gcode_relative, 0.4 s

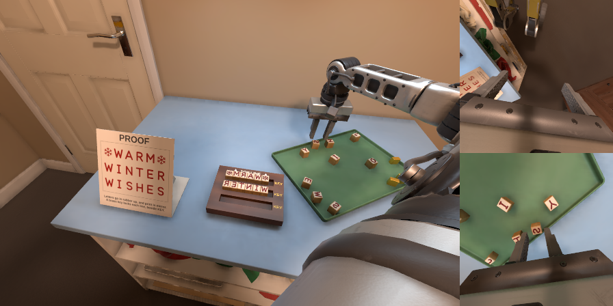R 350 -603 60, 0 0 -100, 72 69 0, 32. L 283 189 277, 0 0 -100, 0 100 0, 110. Base. Head -37 43. Camera 106 -50 474, 58 -44 -68, -61 -79 0

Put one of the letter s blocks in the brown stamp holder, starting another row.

T1 G91 G1 X0.3 Y0.3 Z-12.7 A0.0 B0.0 C1.5 S31.9
